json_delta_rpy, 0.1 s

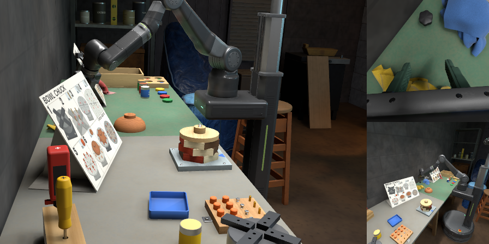R 726 147 120, 32 -35 -88, -74 -67 0, 60. Base. Camera 659 1884 527, -21 -94 -28, -98 20 5

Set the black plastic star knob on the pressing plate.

{"arm": {"position": {"x": 18.3, "y": -20.6, "z": -4.3}, "rotation": {"roll": -0.3, "pitch": -0.2, "yaw": -1.7}}}
